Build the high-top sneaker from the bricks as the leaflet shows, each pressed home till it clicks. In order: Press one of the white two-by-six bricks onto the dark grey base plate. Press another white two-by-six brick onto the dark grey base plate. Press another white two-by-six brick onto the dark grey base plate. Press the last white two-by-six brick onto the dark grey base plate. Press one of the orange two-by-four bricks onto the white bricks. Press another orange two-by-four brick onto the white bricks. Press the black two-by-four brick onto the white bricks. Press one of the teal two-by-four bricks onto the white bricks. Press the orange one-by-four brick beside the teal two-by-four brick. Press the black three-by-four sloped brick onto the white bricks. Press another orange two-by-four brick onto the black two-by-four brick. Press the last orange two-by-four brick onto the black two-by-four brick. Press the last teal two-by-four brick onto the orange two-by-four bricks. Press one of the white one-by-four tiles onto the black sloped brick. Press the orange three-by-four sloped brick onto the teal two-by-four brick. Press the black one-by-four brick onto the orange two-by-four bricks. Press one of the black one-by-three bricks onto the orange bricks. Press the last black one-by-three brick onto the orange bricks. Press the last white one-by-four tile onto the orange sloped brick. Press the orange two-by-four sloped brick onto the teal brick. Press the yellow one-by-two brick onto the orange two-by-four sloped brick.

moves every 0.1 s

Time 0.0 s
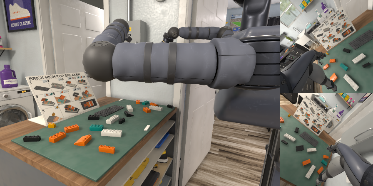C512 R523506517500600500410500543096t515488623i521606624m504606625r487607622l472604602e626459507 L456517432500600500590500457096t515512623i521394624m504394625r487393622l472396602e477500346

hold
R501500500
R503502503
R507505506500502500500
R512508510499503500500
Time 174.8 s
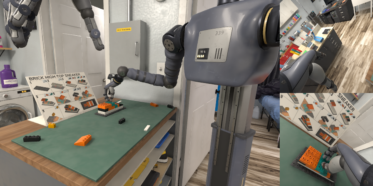C512 R447566513500600500415500552013t515533624i524562625m506561625r490540566l479539559e547533508 L467491319500600500583500555096t515512623i521394624m504394625r487393622l472396602e551474292

hold
Rt500499500
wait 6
R500502500
R500505500
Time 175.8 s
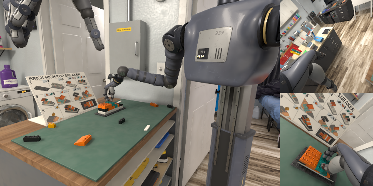C512 R447566513500600500415500552016t515532625i524563626m506563626r490540566l478539560e547533508 L467491319500600500583500555096t515512623i521394624m504394625r487393622l472396602e551474292

R500510500
R500515499
R501518499
R502520500
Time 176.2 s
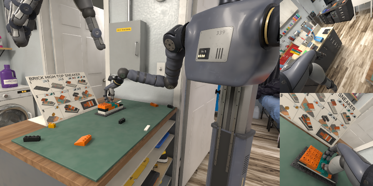C512 R446569513498600501414498552015t515532624i524561625m506562624r490540566l478539560e547534507 L468491318500600500583500555096t515512623i521394624m504394625r487393622l472396602e551474292

R501519500m501501501
R501519500
Rt500499500
R501516500i500502500m501501502
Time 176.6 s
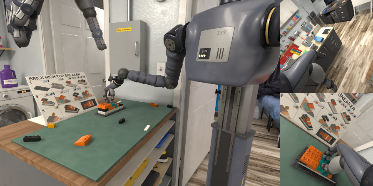C512 R446569513498600501414498552015t515532624i524561625m506562624r490540566l478539560e547534507 L468491318500600500583500555096t515512623i521394624m504394625r487393622l472396602e551474292

R501507500
R501498500t501493501i500508501m500507503
R501491500t500485500i500518500m500517502
R501486500t500482500i500523499m500524500
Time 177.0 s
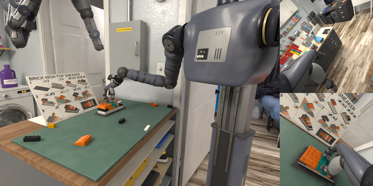C512 R446566513500600500415500552036t515522624i524573626m507573627r490540566l478539560e547534508 L467491319500600500583500555096t515512623i521394624m504394625r487393622l472396602e551474292

R501485499m500516499
R501487499t500494500i500504500m500504499e498494505
R500493500i500497501m500497500
Ri500495501
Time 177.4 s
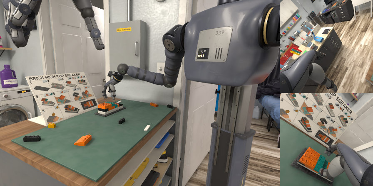C512 R447562513500600500414500552054t515513624i524582625m507581626r490540566l478539560e546532509 L467491318500600500583500555096t515512623i521394624m504394625r487393622l472396602e551474292

Rt500501500
Rm500499500
hold
Rt500497501i499504501m499495498
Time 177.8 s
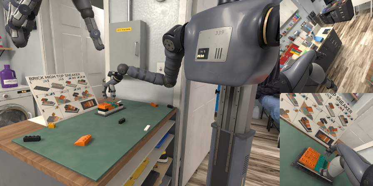C512 R447562513500600500415500552051t515514624i524580625m507580626r490540566l478539560e546532509 L467491319500600500583500555096t515512623i521394624m504394625r487393622l472396602e551474292

Rt500490501i497512501m498478487
Rt500481500i494520500m499466468
Rt500478498i494520498m500470459
Ri494513497m501484466
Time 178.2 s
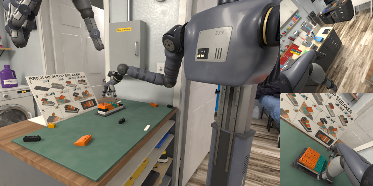C512 R447562513500600500415500552066t515493624i518602625m505545589r490540566l478539560e546532509 L467491319500600500583500555096t515512623i521394624m504394625r487393622l472396602e551474292

Rm501497480
Rm501500491
Rm500500495
Rm500500498
R500500501t500508501i500496501
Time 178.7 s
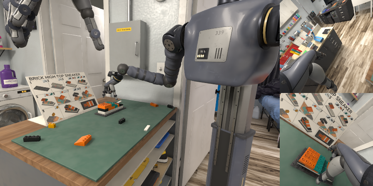C512 R447562513500600500415500552071t515488623i515605624m506543575r490540566l478539560e546532509 L467491319500600500583500555096t515512623i521394624m504394625r487393622l472396602e551474292

R501500505501499500500t500515501i500488501
R502501510t500515500i500488501
R502502517502499499500t500511495i500491500
R503504524503498498500t500510489i500490490
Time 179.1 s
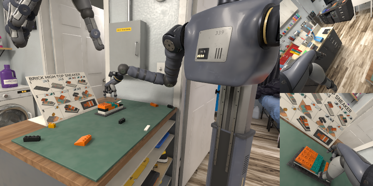C512 R447563517501600502414500551048t515505623i515592626m506544575r490540566l478539560e547531510 L467491318500600500583500555096t515512623i521394624m504394625r487393622l472396602e551474292

R504505532504497498500t501511484i500489485
R504506537504497498500t501510486i501489483
R505507540505497498500t501512492i501491490
R505509541505497498500t501510497i502490496
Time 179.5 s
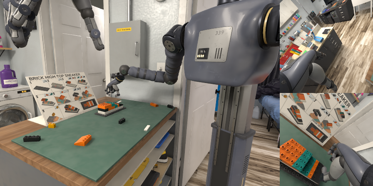C512 R449565533504600508412500547028t516518607i516577609m506544575r490540566l478539560e549526514 L467491319500600500583500555096t515512623i521394624m504394625r487393622l472396602e551474292

R505510541505497498500t500503499i500500501
R505510541505497498500t501510497i501493497m500500498r500500498l500501498
R505512540505496498500t500499500i500496500m500500499r499500500l501500500
R505513540505496498500t501500500r500500501
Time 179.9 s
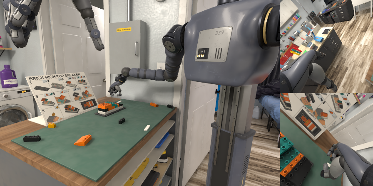C512 R452570551507599515409500542015t517527605i517569607m506544573r490540565l479539559e549522517 L467491319500600500583500555096t515512623i521394624m504394625r487393622l472396602e551474292

R505513539505497498500t500499501i500500501m500500501r500500501l500500501
R505512536505498498500t501508498i502491496m500500499r500500499l500500499
R504512531504498499500t500501500i500499499m500500501r500501500l500501500
R503511527504497499500t500503499i500495499m500500499r500500499l500500499
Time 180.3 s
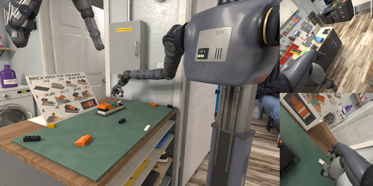C512 R454576567509597522408500538010t517529605i518564606m506544573r490540565l479539559e546520519 L467491319500600500583500555096t515512623i521394624m504394625r487393622l472396602e551474292

R503510522503498499500t500497501i499504502m500500501r500500501l500500501
R502508517502499500500
R502506512502499500500
R501504507
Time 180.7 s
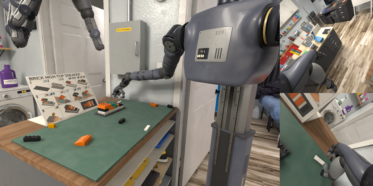C512 R455579576509596525407500536014t517527606i517567608m506544574r490540566l478539560e543518520 L467491319500600500583500555096t515512623i521394624m504394625r487393622l472396602e551474292

R501504503
R500505501
hold
hold
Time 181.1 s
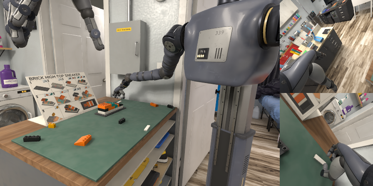C512 R455581577510596526407500536014t517526606i517568608m506544574r490540566l478539560e542519520 L467491319500600500583500555096t515512623i521394624m504394625r487393622l472396602e551474292

hold
hold
R500509500500499500500
R500518499
R500518499
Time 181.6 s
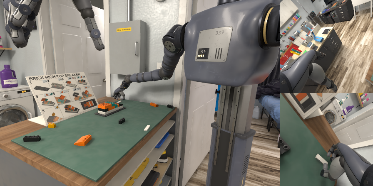C512 R455585576509596526406500535014t517526606i517568608m506544574r490540566l478539560e541520519 L467491319500600500583500555096t515512623i521394624m504394625r487393622l472396602e551474292

R500514500
R500510500
R500507500t500504500i500496500
hold
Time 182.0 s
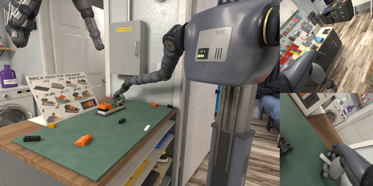C512 R455589577509596526406499535014t517527606i517567607m506544574r490540566l478539560e540521518 L467491319500600500583500555096t515512623i521394624m504394625r487393622l472396602e551474292

R501503499500500499500t500504500i500496501
Rt500503500i500496500
Ri500495500
Rt500502500
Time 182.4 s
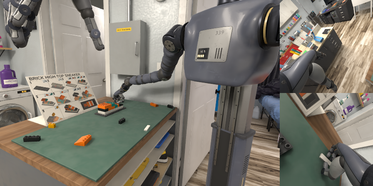C512 R455589577509596526406499535008t517531606i518564607m506544574r490540566l478539560e539521518 L467491319500600500583500555096t515512623i521394624m504394625r487393622l472396602e551474292

Rt500502500
Rt500502500i500496501
Rt500502500i500496501
Rt500502500
Rt500498500i500499500
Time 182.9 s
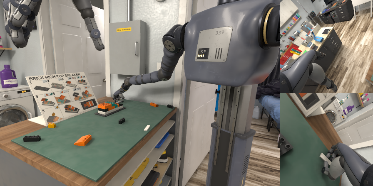C512 R454589576509596526406499535005t517533606i518562608m506544574r490540566l478539560e539521518 L467491318500600500583500555096t515512623i521394624m504394625r487393622l472396602e551474292

Rt501501499i501497499m500500499r500500498l501500499
R503504500t501502498i501496498m500500497r500500497l501500497
R503501500
R503497500m500500497r500500497l501500497e503495504
R502493500m500500497r500500497l501500497
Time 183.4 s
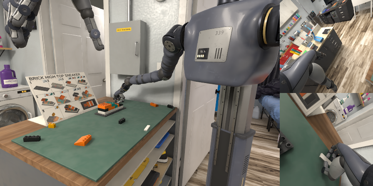C512 R455588576510596526406500535004t518533606i518560607m506544571r490540563l479539556e540521519 L467491319500600500583500555096t515512623i521394624m504394625r487393622l472396602e551474292

R500490499500499500500t500502500i500498500m500500497
R500489495500495500500i500499500m500500497r500501498l500501498
R501487488501490501500
R502484478501482502500i500498499
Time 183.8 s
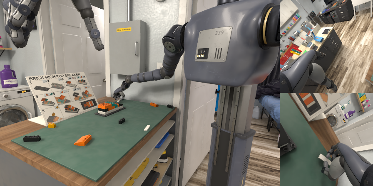C512 R455583573506596528403499524003t518534606i518560607m506544567r490541560l479540554e544518520 L467491319500600500583500555096t515512623i521394624m504394625r487393622l472396602e551474292

R503481468501474502500e526493503
R504483461501468502500e525502496
R503486457501464503500e520509491
R503488456500462504500t500503499m500500501e514507493
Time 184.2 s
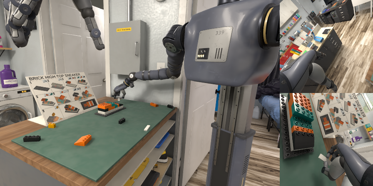C512 R456576556488595529403495476003t518533606i518560607m506544567r490541560l479540554e554518519 L467491319500600500583500555096t515512623i521394624m504394625r487393622l472396602e551474292

R502489456499461504500i501497499m500501500
R502491458499462504500t500503498r500501499
R502493460498464503500t500504498i501496499m500501498r500501498l500501499
R502495465498469503500
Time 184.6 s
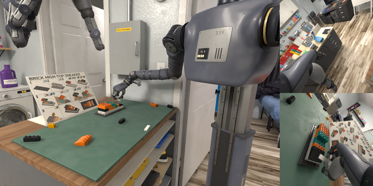C512 R456572538471594516430491429004t518534606i519560608m506545566r490542559l479541553e556519518 L467491319500600500583500555096t515512623i521394624m504394625r487393622l472396602e551474292

R501496472498475502500m500500498r499501498l500501499
R501498480498482501500i500496498l500500499
R500499488499489501500i500497498
R500502494499495501500t500502499i500498499m500500501r500500501
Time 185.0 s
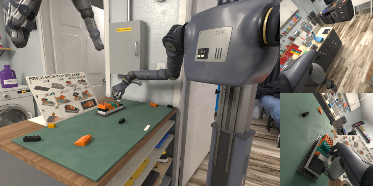C512 R456572530466594508449488415004t518534606i518560608m506545565r490542558l478541552e553520518 L467491319500600500583500555096t515512623i521394624m504394625r487393622l472396602e551474292

R500504498l501499501
Rm500499502r500499502l501499502
R500501500500500499500
R500500500
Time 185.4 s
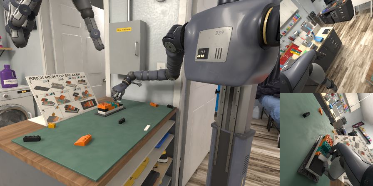C512 R456573529466594507449488415003t517533606i518560608m506544567r490541560l479540554e553520518 L467491319500600500583500555096t515512623i521394624m504394625r487393622l472396602e551474292

hold
hold
R500496500498501496500
R499493500497502491500
R499494501497502490500
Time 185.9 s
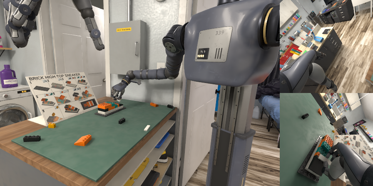C512 R456571529473596505447489416003t517534606i518560608m506544567r490541560l479540554e551518520 L467491319500600500583500555096t515512623i521394624m504394625r487393622l472396602e551474292

R499498501497502492500
R499501500498502495500
R500503500499501498500
R501503500
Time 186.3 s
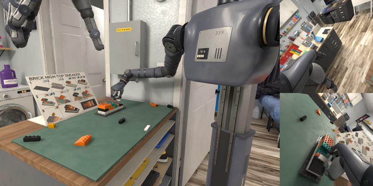C512 R456572529481598502444491417003t517534606i518560608m506544567r490541560l479540554e547516521 L467491319500600500583500555096t515512623i521394624m504394625r487393622l472396602e551474292

hold
hold
hold
R499506499
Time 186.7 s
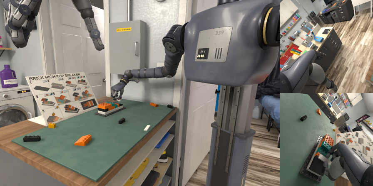C512 R456572529481598502444491417003t517534606i518560608m506544567r490541560l479540554e547516521 L467491319500600500583500555096t515512623i521394624m504394625r487393622l472396602e551474292

R499512498499499500500
R500512499
R500509500
R499505500
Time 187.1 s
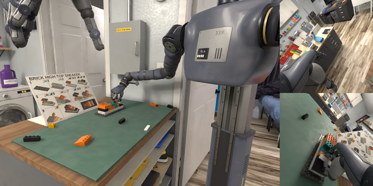C512 R456577529481598501445490417003t517533606i518560608m506544567r490541560l479540554e546518520 L467491319500600500583500555096t515512623i521394624m504394625r487393622l472396602e551474292

R498502499
R497501499
R496501499501500499500
R497501499503500496500i501497498
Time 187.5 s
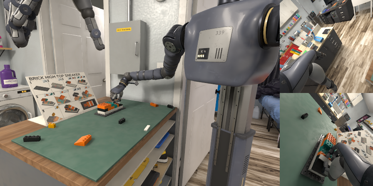C512 R455577529482598502445492417004t517533606i518560608m506544567r490541560l479540554e545518520 L467491319500600500583500555096t515512623i521394624m504394625r487393622l472396602e551474292

R498502499505500493500t501503499
R499503499505500493500t501504499i501496498m500501499r500501499l500501499e494488507
R500503499505500494500t500503499i500497499
Rt500501500i500499500m500500499r500500499l500500499
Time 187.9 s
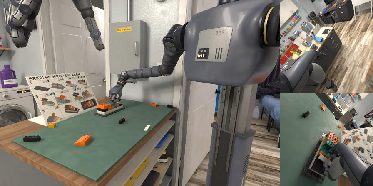C512 R454577529491599509445503417004t518533607i519559607m506544566r490542559l478541553e542514523 L467491318500600500583500555096t515512623i521394624m504394625r487393622l472396602e551474292

R501502500t500499500i500501501m500499501r500499501l500499501
Rt500498500i500503501r500499501
R501501501t500496501i500504501
R501497500t500497500
R501492500i499504501
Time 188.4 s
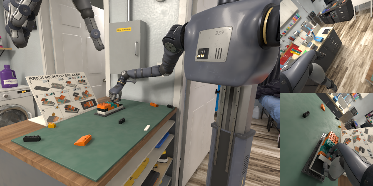C512 R455577529491599509445503417009t518529607i519562607m506543567r490541560l478540554e542513523 L467491319500600500583500555096t515512623i521394624m504394625r487393622l472396602e551474292

R500490500t500500499m500500502r500500501l501500501
R500492500m500500504r500499503l501499502
R500495500m500500505r500499504l501499503
Rm500500504r500499504
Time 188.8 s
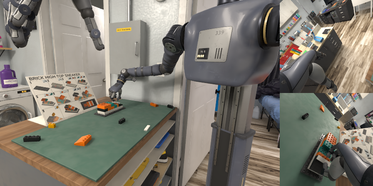C512 R455573529491599509445503417010t518529606i518564608m506543571r490540563l479539556e543512524 L467491318500600500583500555096t515512623i521394624m504394625r487393622l472396602e551474292

Rm500500503r500500502l500500502
Rr500500502
R501500500499500499500t500504500i500496500l500500502
R501501501497498497500t500505500i500495500
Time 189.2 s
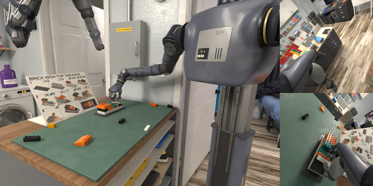C512 R455573529492599508445503416007t518531606i518563608m506543574r490540566l479539559e543512524 L467491319500600500583500555096t515512623i521394624m504394625r487393622l472396602e551474292

R500502503495497495500
R499502503494497494500i501495500
R499502502494497495500i501495500
R499501501497498497500t500502500i501495500
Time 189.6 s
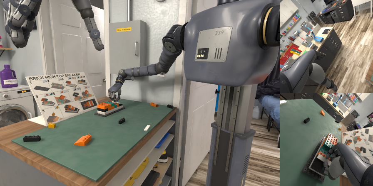C512 R455574530500600500449499414001t518534606i519557608m506543574r490540566l479539560e536511524 L467491319500600500583500555096t515512623i521394624m504394625r487393622l472396602e551474292

R500501501t500502500i500495500
Rt500503500i500495500
Rt500503500
R500502500t500503500
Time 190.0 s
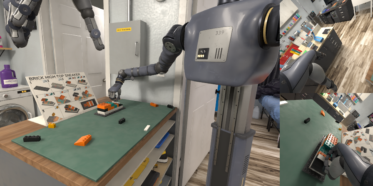C512 R455575530500600500449500414000t518537606i519552608m506543574r490540566l479539560e535511524 L467491319500600500583500555096t515512623i521394624m504394625r487393622l472396602e551474292

R500505500t500504500
R500510500t500504500
R501513500t500504500
R501514501t500501499i500498499
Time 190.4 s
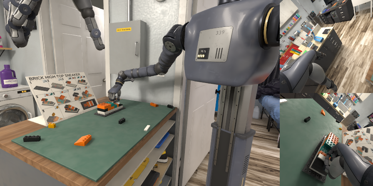C512 R455577529499600500449499414000t517540606i519551607m506543574r490540566l479539560e534512523 L468491318500600500583500555096t515512623i521394624m504394625r487393622l472396602e551474292

R502515501500500499500t501509494i502491495m500500499r500500498l500501498
R502516501t503517488i504484489m500500497r500500497l501500497
R502515502t504523485i505480486l501501497
Rm500500497r500500497l501501497
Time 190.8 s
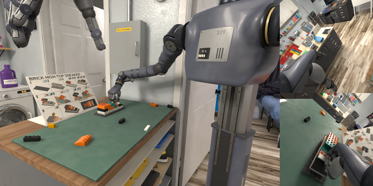C512 R454577529499600499449498414000t518540604i520550605m506543571r490540563l479539557e533513523 L468491318500600500583500555096t515512623i521394624m504394625r487393622l472396602e551474292

R503512502t503522486i504481487m500500498l500500498
R503505502t502517491i503486492m500500499r500500499l501500500
R502498502t500505498i500499499m500500502r500500502l500500502
R502493502t500487501i498515501l500500504
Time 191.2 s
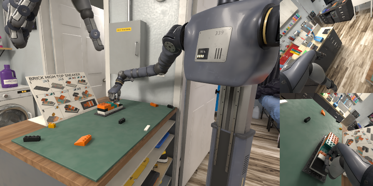C512 R454577530500600499449500414000t518541605i519551606m507543571r490540563l479540557e534512523 L467491319500600500583500555096t515512623i521394624m504394625r487393622l472396602e551474292

R502487501t499478501i497525501r500500502
R501480500t497476505i496525504m500500502r500500502
R500477499t498485503i497517503m500500502r500500502
R500482499t499491502m500500502
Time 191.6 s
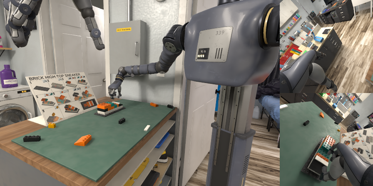C512 R455568530500600500449500414029t515517609i516578610m507543573r490540565l479539559e536510525 L467491318500600500583500555096t515512623i521394624m504394625r487393622l472396602e551474292

R500488500t500496500
Ri500501500
hold
R500500500
hold
